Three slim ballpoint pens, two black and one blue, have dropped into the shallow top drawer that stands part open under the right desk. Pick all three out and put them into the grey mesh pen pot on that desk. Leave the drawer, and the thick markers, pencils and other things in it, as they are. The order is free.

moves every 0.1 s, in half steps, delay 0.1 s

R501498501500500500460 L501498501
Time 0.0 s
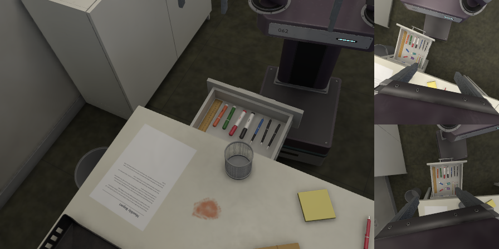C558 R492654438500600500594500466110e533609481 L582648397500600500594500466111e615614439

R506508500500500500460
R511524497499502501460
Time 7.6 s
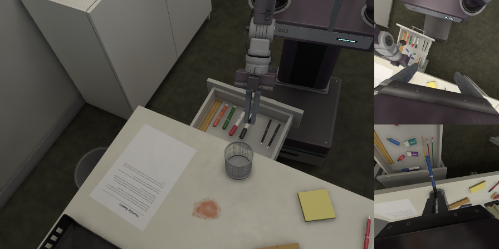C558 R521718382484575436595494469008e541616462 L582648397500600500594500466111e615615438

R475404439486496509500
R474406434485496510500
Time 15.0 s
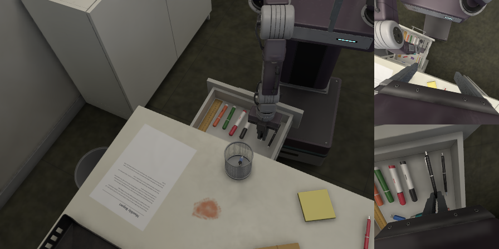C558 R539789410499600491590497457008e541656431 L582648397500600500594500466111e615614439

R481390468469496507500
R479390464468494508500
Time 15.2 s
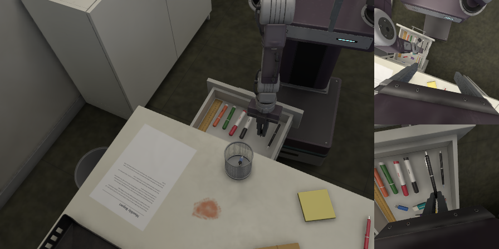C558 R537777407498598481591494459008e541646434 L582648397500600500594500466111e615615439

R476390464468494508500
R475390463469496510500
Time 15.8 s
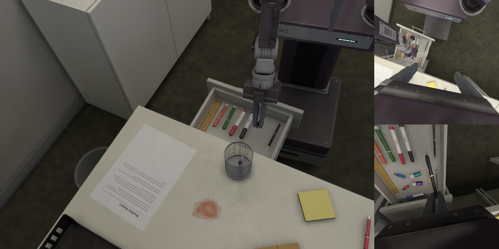C558 R530744395490586451594491466008e540624451 L582648397500600500594500466111e615615439

R470396450479496511500
R470398447479498511500
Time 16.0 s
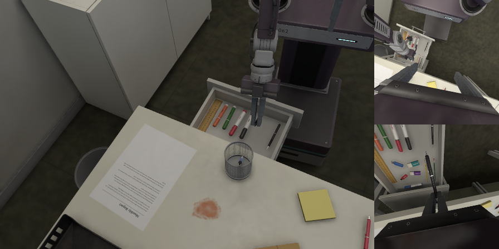C558 R527736391489583445594491468008e540621454 L582648397500600500594500466111e615615439

R468400446482498511500
R467400445485498510500
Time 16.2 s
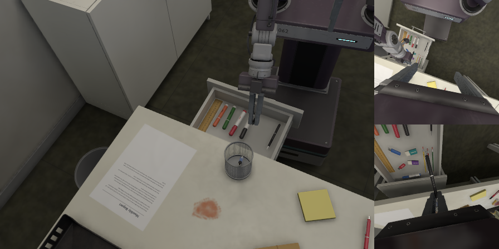C558 R524725386486579440595493469008e541617459 L582648397500600500594500466111e615615439

R466402443488498510500
R466404443488498510500
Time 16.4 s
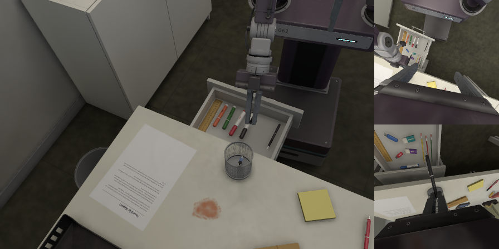C558 R520713379484574435595495470008e541614464 L582648397500600500594500466111e615615438

R465408437485498510500
R465414432482498511500
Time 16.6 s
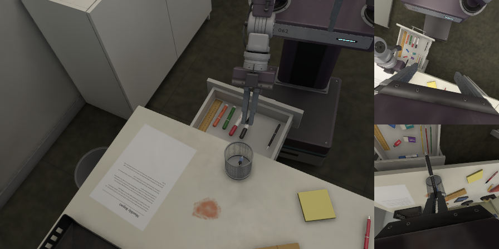C558 R516703372482570431596497471008e541613466 L582648397500600500594500466111e615615438

R462424421479500511500
R463438414476500511500
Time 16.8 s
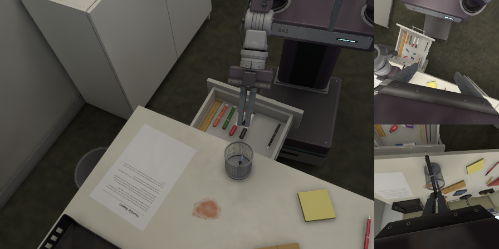C558 R513694365480565427596499472008e540614464 L582648397500600500594500466111e615615439

R466456416478500509500
R473470426479500508500
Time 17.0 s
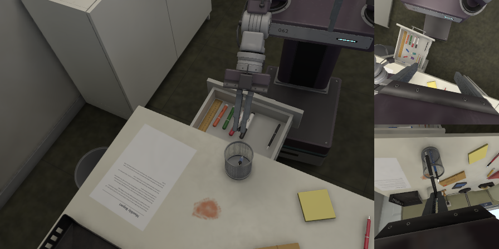C558 R509689355478559422596500472008e539617460 L582648397500600500594500466111e615615439

R481482447482500505500
R489490468487500502500
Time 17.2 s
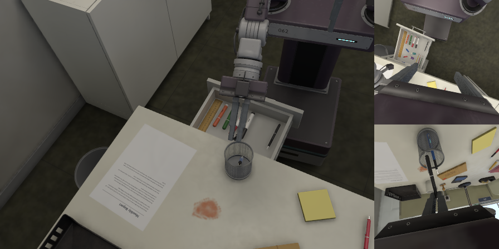C558 R506686348476553419596500472008e537620457 L582648397500600500594500466111e615614439

R497494486493500502500
hold
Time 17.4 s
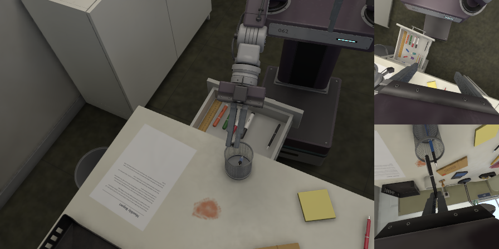C558 R505686346476551417596500472008e537620456 L582648397500600500594500466111e615614439

hold
hold
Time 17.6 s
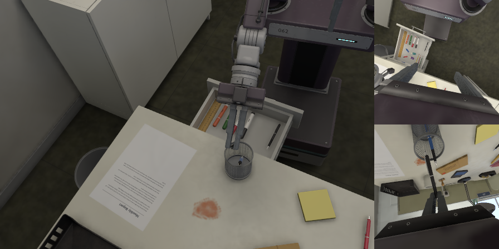C558 R505686345476549416596500472008e537621455 L582648397500600500594500466111e615614439

hold
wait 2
R503498503
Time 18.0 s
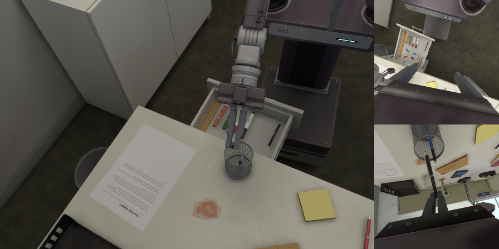C558 R505686345476549416596500472008e537621455 L582648397500600500594500466111e615614439

hold
hold
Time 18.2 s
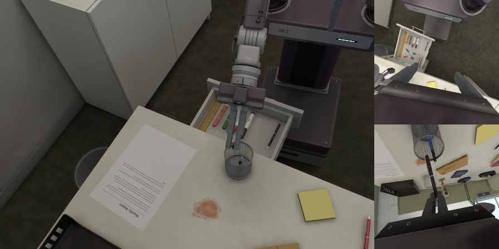C558 R505686345476549416596500472008e537621455 L582648397500600500594500466111e615614439

hold
R500506503496500502500
R499518504492502503500
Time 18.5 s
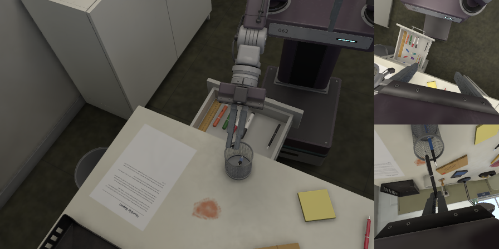C558 R505686345476548416596500472008e537621455 L582648397500600500594500466111e615614439

R500538508486502503500
R502554513483500503500
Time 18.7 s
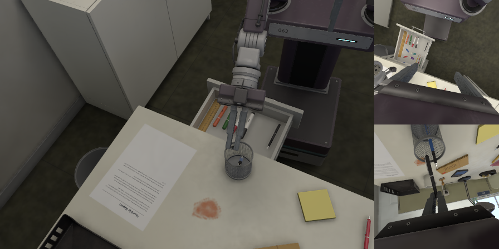C558 R505690346474544414596500472008e537622454 L582648397500600500594500466111e615614439

R503564517485500505500
R503566520490500505500
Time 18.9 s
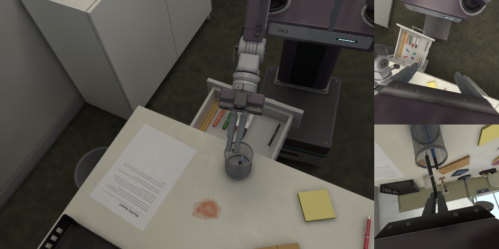C558 R505696347474539412596500472008e536625451 L582648397500600500594500466111e615614439

R505564518494500503500
R505558515494500500500
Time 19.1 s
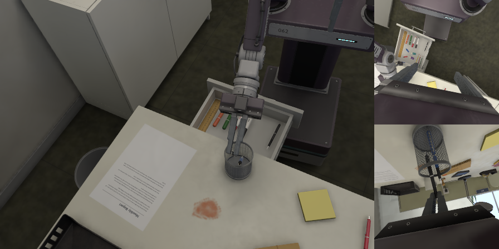C558 R505702349474537411596500472008e535626449 L582648397500600500594500466111e615614439

R505544513494500500500
R502528510
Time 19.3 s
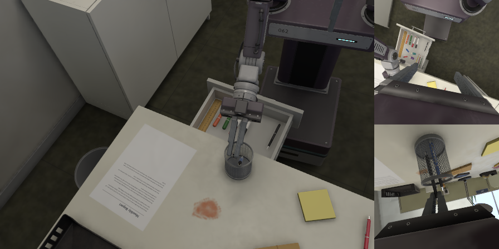C558 R506709350474535410596500472008e534631445 L582648397500600500594500466111e615614439

hold
R503502503
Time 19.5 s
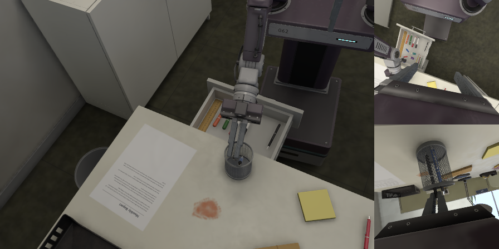C558 R506710351474534410596500472008e534633444 L582648397500600500594500466111e615614439

hold
R501498501
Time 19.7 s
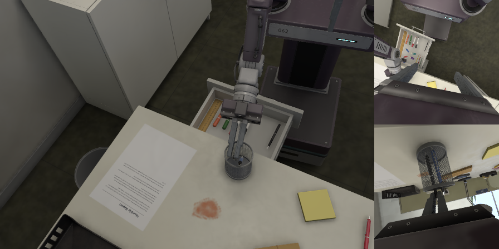C558 R506710351474534410596500472008e534633444 L582648397500600500594500466111e615614439

hold
R499498501500500500516
R501498501
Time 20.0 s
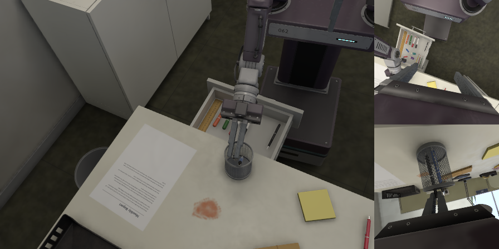C558 R506710351474535410596500472008e534633444 L582648397500600500594500466111e615614439

hold
hold
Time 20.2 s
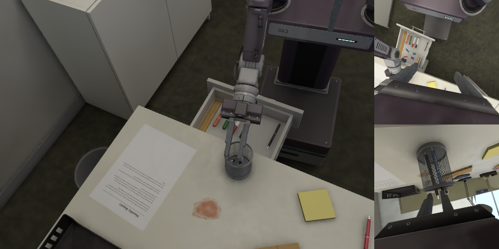C558 R506710351474535410596500472024e534633444 L582648397500600500594500466111e615614439

hold
hold
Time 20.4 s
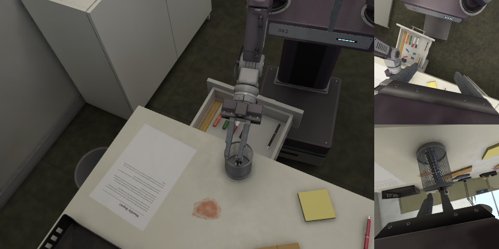C558 R506710351474535410596500472024e534632444 L582648397500600500594500466111e615614439

R505492515506500500500
R511488535511500497500
R523482563521500492500
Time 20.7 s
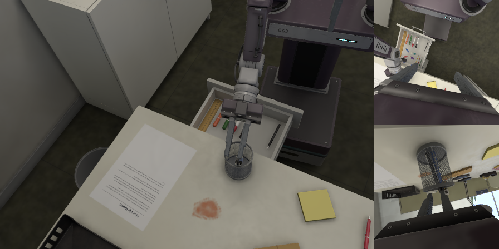C558 R507710352474537411596500472024e535629447 L582648397500600500594500466111e615614439

R537486586528500488500
R553504596531500482500
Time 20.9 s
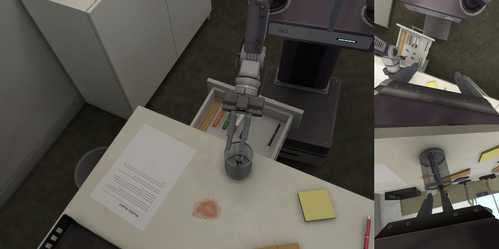C558 R509708359475545414596499472024e537622453 L582648397500600500594500466111e615614439

R564526595532502478500
R570542590532502475500
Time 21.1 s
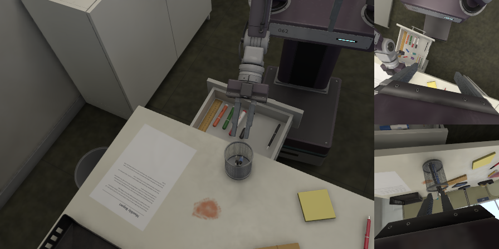C558 R515709370478555419596496471024e540617459 L582648397500600500594500466111e615615439

R571552585532504475500
R566566581532504475500
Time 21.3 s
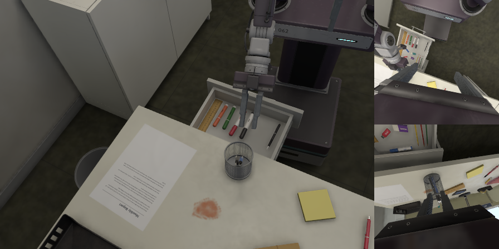C558 R522714378483565426595491469024e542615462 L582648397500600500594500466111e615615438

R562578574532504478500
R556590566535504480500
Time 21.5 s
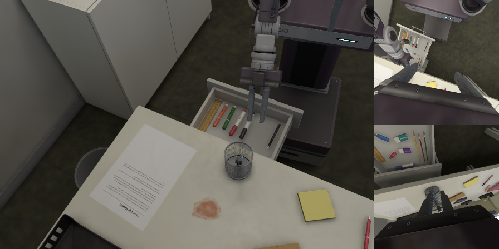C558 R529721386487574434593486467024e543615461 L582648397500600500594500466111e615615438

R550598558536506482500
R543604551536506485500
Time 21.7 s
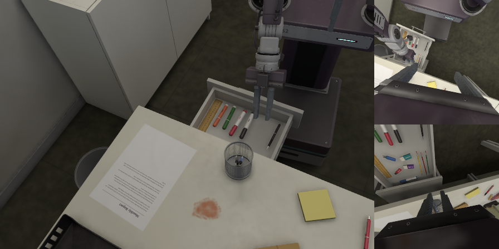C558 R534731393491582444592485463024e544618457 L582648397500600500594500466111e615615438

R537606545535506486500
R534606540534506490500
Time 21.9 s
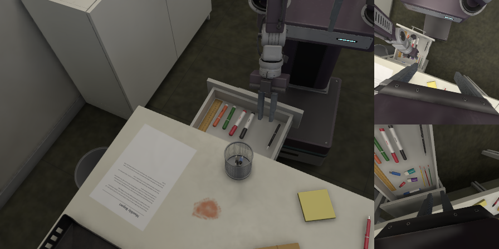C558 R538742398494589455590485459024e545624450 L582648397500600500594500466111e615615439

R532608539532506492500
R531608534532506492500
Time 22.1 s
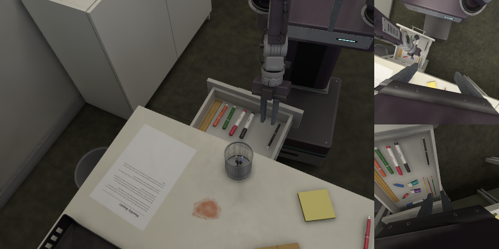C558 R540750401496593463589486456024e545627447 L582648397500600500594500466111e615615439

R525608529531506493500
R519610521528504496500
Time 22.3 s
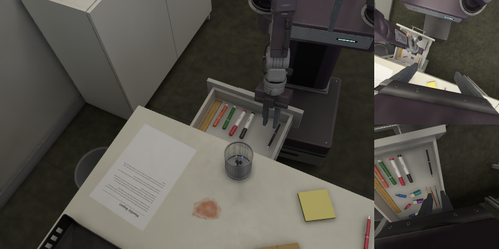C558 R544765405498597477587490452024e547640437 L582648397500600500594500466111e615614439

R515608516527504498500
R509596505520502499500
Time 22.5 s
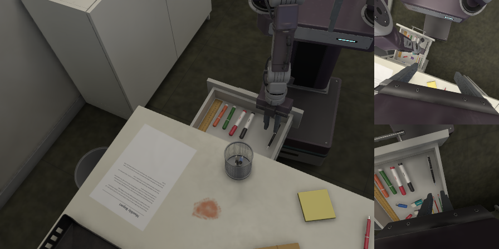C558 R546777407500599487586494450024e547650432 L582648397500600500594500466111e615614439

R503580500514500500500
R500556497508500500500
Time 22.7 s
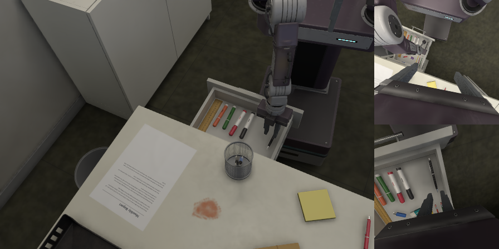C558 R546786407499600495586498449024e547659429 L582648397500600500594500466111e615614439

R499534499506500500500
R499514499
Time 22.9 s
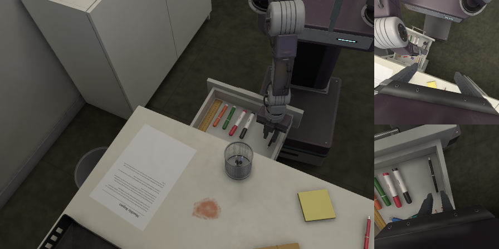C558 R546792407500600498586499449024e547664428 L582648397500600500594500466111e615614439

R500504500
hold
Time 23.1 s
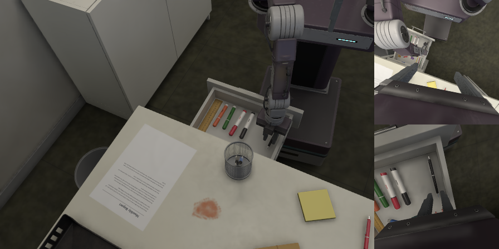C558 R546793407500600499586500449024e547665428 L582648397500600500594500466111e615614439

hold
R499510499
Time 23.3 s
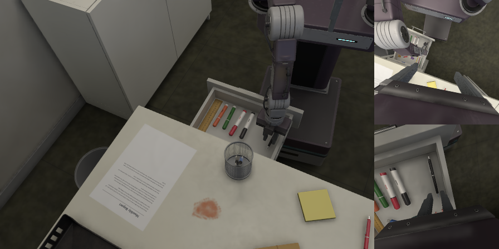C558 R546793407500600498586499449024e547665428 L582648397500600500594500466111e615614439

R499524499
R499536499
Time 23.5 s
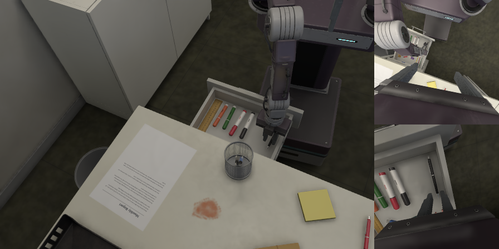C558 R546796406500600498586499449024e547667428 L582648397500600500594500466111e615614439

R499542499
R500536500
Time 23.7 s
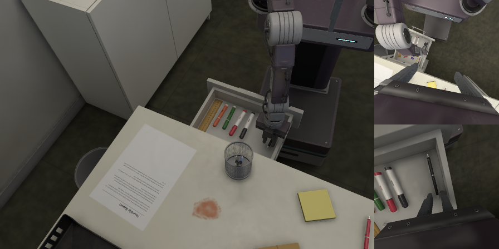C558 R546799406500600499586500449024e547669427 L582648397500600500594500466111e615615439

R500524500
R500510500
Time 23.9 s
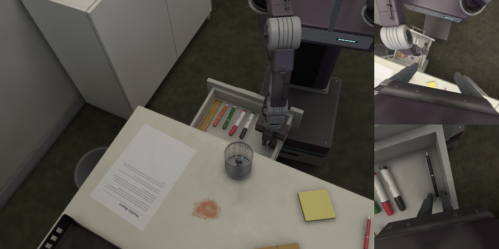C558 R546803406500600499586500449024e547674427 L582648397500600500594500466111e615614439

hold
hold
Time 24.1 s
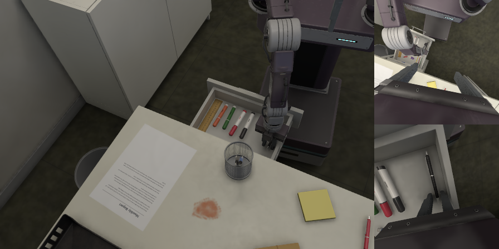C558 R546804406500600498586499449024e547675427 L582648397500600500594500466111e615614439

R501498501500498500482
hold
hold
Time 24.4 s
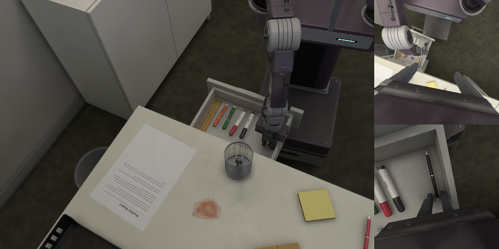C558 R546804406500600498586499449016e547675427 L582648397500600500594500466111e615614439

hold
hold
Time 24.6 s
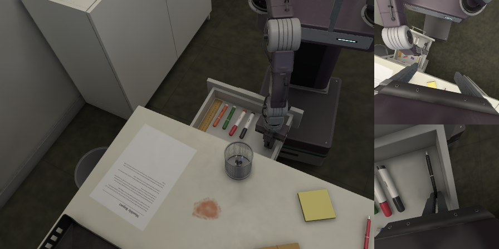C558 R546804406500600498586499450008e547675427 L582648397500600500594500466111e615614439

R499500501500500500497
hold
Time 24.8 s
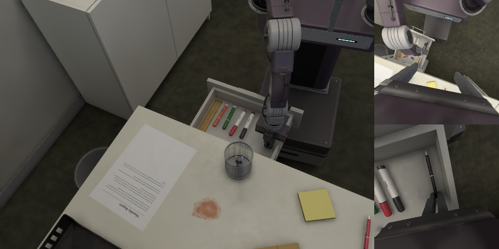C558 R546804406500600499586499450008e547675427 L582648397500600500594500466111e615614439

hold
hold
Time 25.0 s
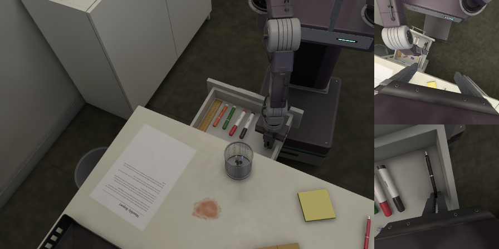C558 R546804406500600499586499450008e547675427 L582648397500600500594500466111e615614439

R501482501497500500500
R500462500
R499432499492500500500
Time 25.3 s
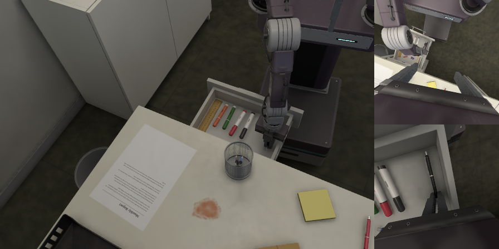C558 R546801406500600498586499450008e547671427 L582648397500600500594500466111e615615439

R493408496489500500500
R485394489482496502500
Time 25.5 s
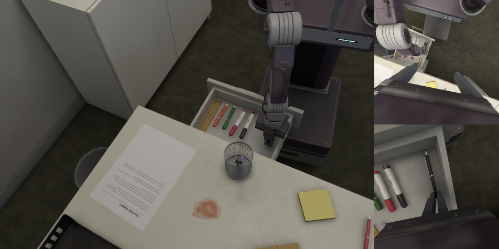C558 R546794406500600494586497450008e546662428 L582648397500600500594500466111e615614439

R478390480475494504500
R472390474468494505500
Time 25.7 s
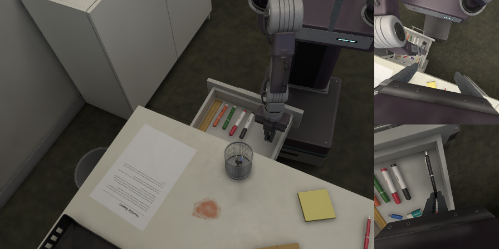C558 R544783404499599487587494452008e545651432 L582648397500600500594500466111e615614439

R469390471466494507500
R468390470468494508500
